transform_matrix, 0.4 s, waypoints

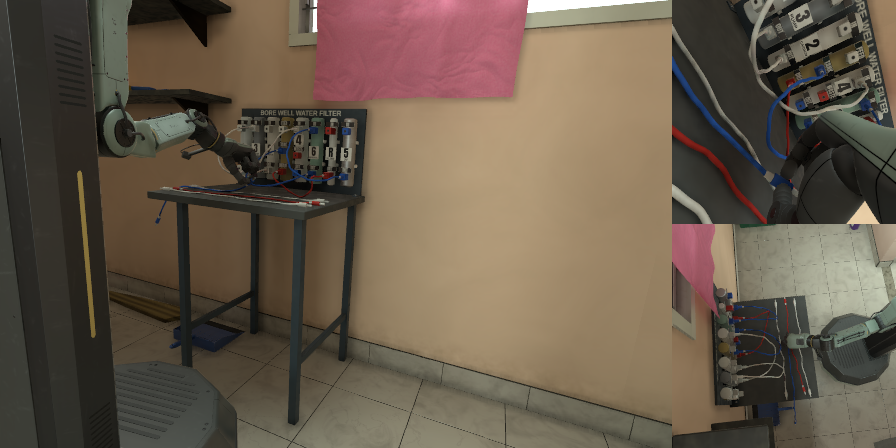R 545 -83 771, 16 -52 -84, 96 -10 25, 1, tips 23 41 129, 25 68 131, 8 54 76, -13 52 67. Base. Camera -565 -648 887, 95 23 -20, 24 -97 5
matrix: 0.212 0.964 0.160 0.545 0.850 -0.101 -0.517 -0.083 -0.482 0.245 -0.841 0.771; gripper: 0.001; thumb: 0.023 0.041 0.129; index: 0.025 0.068 0.131; middle: 0.008 0.054 0.076; ring: -0.013 0.052 0.067
base: 0.000 0.000 0.000

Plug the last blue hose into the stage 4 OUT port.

matrix: 0.204 0.972 0.114 0.540 0.849 -0.118 -0.515 -0.201 -0.487 0.202 -0.850 0.750; gripper: 0.000; thumb: 0.023 0.048 0.126; index: 0.026 0.061 0.127; ring: -0.013 0.052 0.068
